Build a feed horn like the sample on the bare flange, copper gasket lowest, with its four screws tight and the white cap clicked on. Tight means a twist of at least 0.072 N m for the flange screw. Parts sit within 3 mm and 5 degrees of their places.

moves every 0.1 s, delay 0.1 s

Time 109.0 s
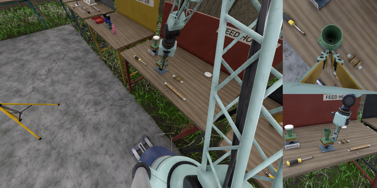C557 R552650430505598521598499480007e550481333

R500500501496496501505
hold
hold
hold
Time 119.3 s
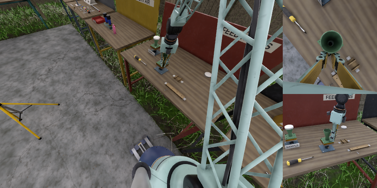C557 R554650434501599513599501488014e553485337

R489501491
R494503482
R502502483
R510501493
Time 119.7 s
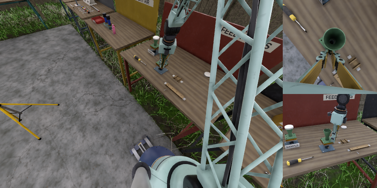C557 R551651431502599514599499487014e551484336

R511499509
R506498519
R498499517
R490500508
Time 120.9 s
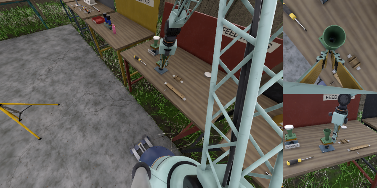C557 R553651430502599514599499487013e552483335

R505497519
R497499517
R490501508
R489503492
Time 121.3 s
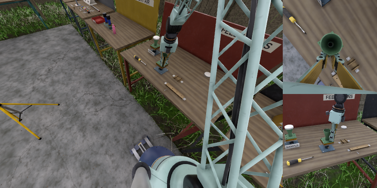C557 R553650435501599512599500488013e553486338

R495503481
R502502483
R509501493
R510499509
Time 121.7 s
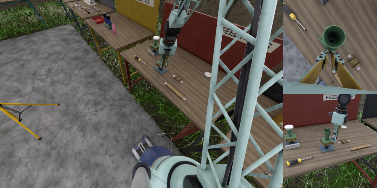C557 R552651430502599514599499487013e552483335

R505497519
R498499516
R490501507
R489503492
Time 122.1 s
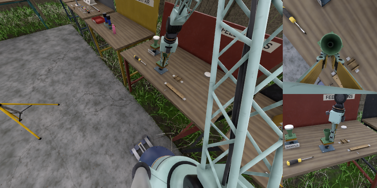C557 R553650435501599512599501488013e553486338

R495503481
R502502483
R509501493
R510499509
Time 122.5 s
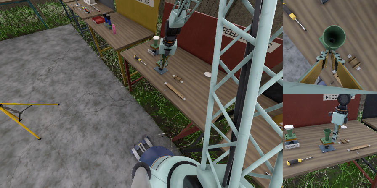C557 R552651430502599514599500487013e552483335

R505498519
R498498517
R491500507
R489502491
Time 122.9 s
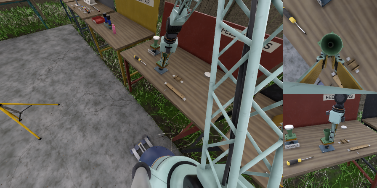C557 R553650435501599513599500488013e553486338

R494503481
R499503484
R503501493
hold
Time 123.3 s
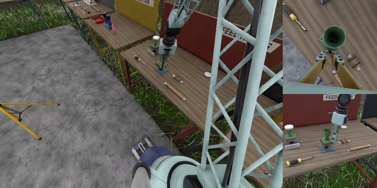C557 R552651430502599514599500487013e551483335

hold
hold
R501500500
hold
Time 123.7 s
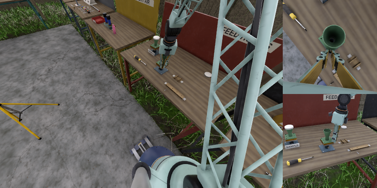C557 R552651430502599514599500487013e552483335

hold
R501500500
hold
hold
hold
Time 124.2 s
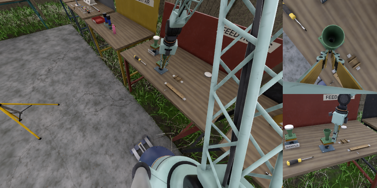C557 R553651430502599514599500487013e552483335

R500499497499497498500
R500498493499494496500
R499498487498489493500
R498499482496484490513
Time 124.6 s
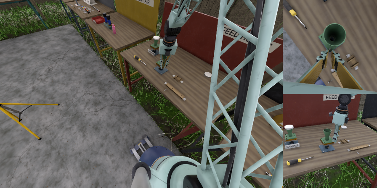C557 R553651428505599513600496494013e551483335

R497501476493478486500
R498502471492474482500
R498504468491471480500
R498506466489469479500
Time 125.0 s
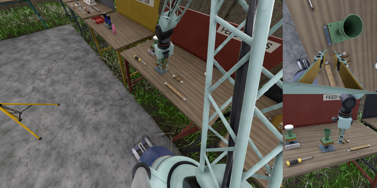C557 R552651417522597509593476530026e543480332

R499508467488469479500
R499509467488469479500
R499510468488469479500
R498510469488469479500
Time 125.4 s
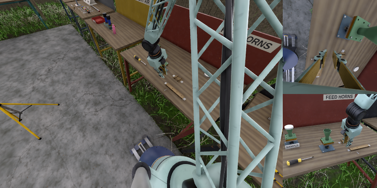C557 R551655402545588510558462572026e530481330

R498511470488469480500
R498511470487469480500
R499511470487469481500
R498511470487469482500
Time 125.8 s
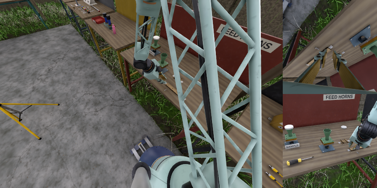C557 R551659389562575522506467594026e515485330

R499511471487470484500
R499511474487472486500
R499510477489477488500
R499509482491483491500
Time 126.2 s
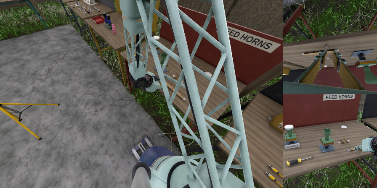C557 R550664377564566539458488590026e503490331

R499506488493489494500
R500503492496493497500
R500502496498497499500
hold
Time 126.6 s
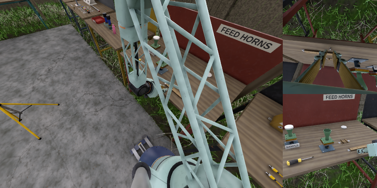C557 R550666372562564545442499582026e498494332

hold
R500500500499500500500
hold
hold
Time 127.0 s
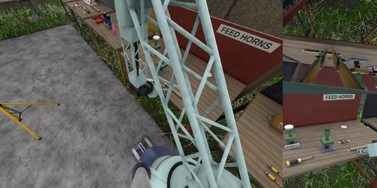C557 R550666372562565544442500582026e498494332

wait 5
R501502501500500500492
R502504503
R505508505
R506510506
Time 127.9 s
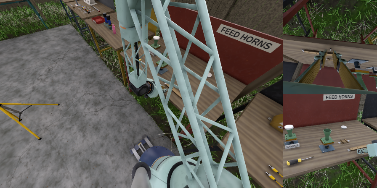C557 R550667373562565544442500582023e499494333

R506510505
R505508504501499500500
R503505502
R502503501
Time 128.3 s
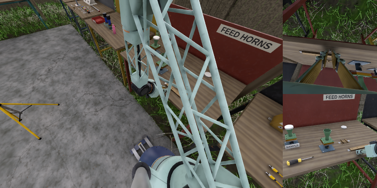C557 R553671375562564544442500582018e500499337

hold
R500500500500500500482
R500500500
hold
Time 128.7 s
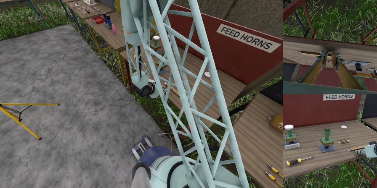C557 R553672375562564545442500581018e500500338

hold
hold
hold
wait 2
R499498501502502501500
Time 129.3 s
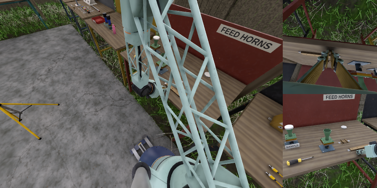C557 R553672376562564545442500581008e500500338

R498495503504505502500
R497492506508509503500
R495489509512512504500
R493487514517516506500
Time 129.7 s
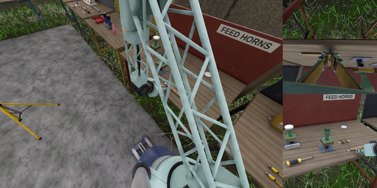C557 R552670377564563544451490586008e500499337

R493485518521520508500
R492485521523522509500
R492485523525524509500
R492486525525524510500
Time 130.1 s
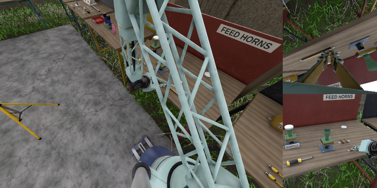C557 R549663385570558542483457589008e497497335

R493488526525524510500
R494488525526524510500
R494489526526524510500
R494490526525523510500
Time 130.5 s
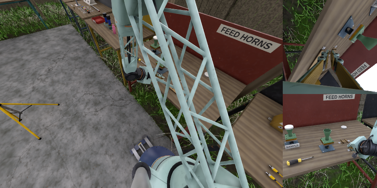C557 R546657396576555534523427565008e497498335

R494491525525523510500
R494490525525524510500
R494490526525524510500
R494491526524525510500
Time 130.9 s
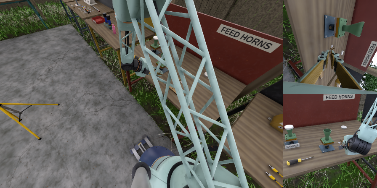C557 R543653408579556525552417520008e498500338

R494492526524525510500
R495492526524525510500
R495493526524525509500
R495493527524525509500
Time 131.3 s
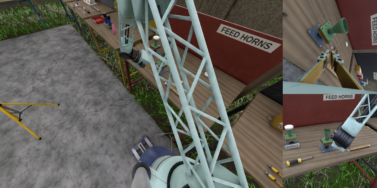C557 R540649419578561514562428467008e502503341

R495493527523526509500
R496493526522526510500
R496494527522526510500
R496495527522527510500
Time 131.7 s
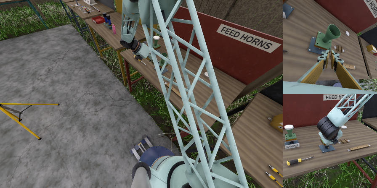C557 R538646430573569504546455424008e506507346

R496496528520528510500
R497498526518527509500
R499500524517525508500
R500501519514520506500
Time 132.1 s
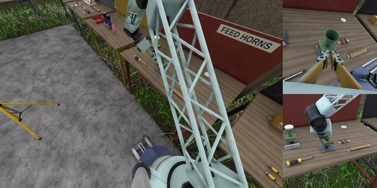C557 R536645442562578495511485402008e512512352

R501501515511516505500
R501502510507511504500
R501502506505507503500
hold
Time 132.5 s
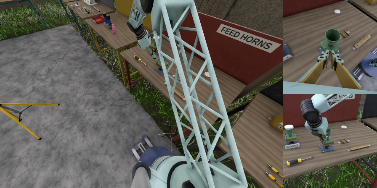C557 R536645448556583493489499401008e516516355

hold
R500500500500500500500
hold
hold
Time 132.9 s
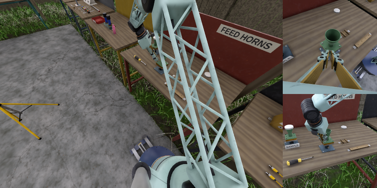C557 R537645448555583493487500401008e517515355

hold
hold
R500502500
R499504499
R499506499
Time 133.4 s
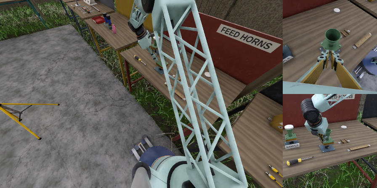C557 R537646448555583493487500401008e517516356

R499506499
R500506500
R500505500
R500505500
